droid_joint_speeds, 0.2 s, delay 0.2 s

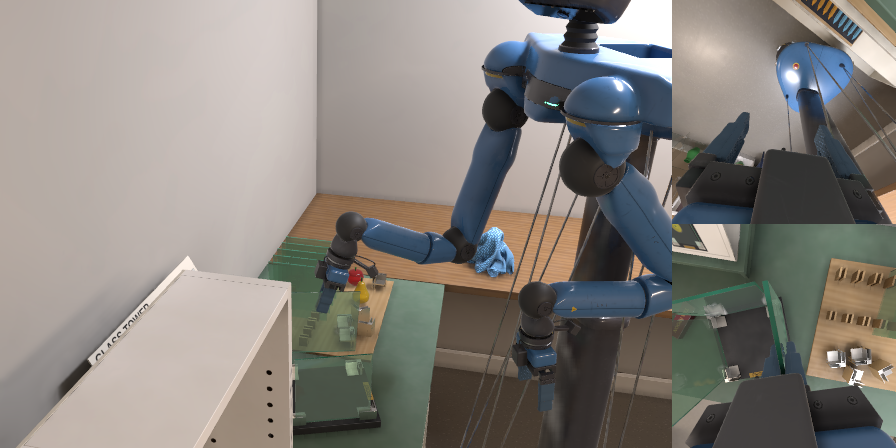R joints -13 9 104 -4 -97 13, 538 -121 209, 30 0 -95, 0 -100 -1, 9. L joints 1 -50 143 0 -100 0, 118 216 177, -12 0 -99, 0 -100 0, 94. Torso joints 845. Base. Camera 708 1297 1060, -13 -91 -40, -99 13 2

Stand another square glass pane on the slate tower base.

[-0.01, -0.02, -0.01, -0.01, 0.02, 0.01, 1.00, 0.05, -0.01, 0.00, 0.00, 0.01, -0.05, 0.00, 0.000, 0.000, 0.000, 0.00]
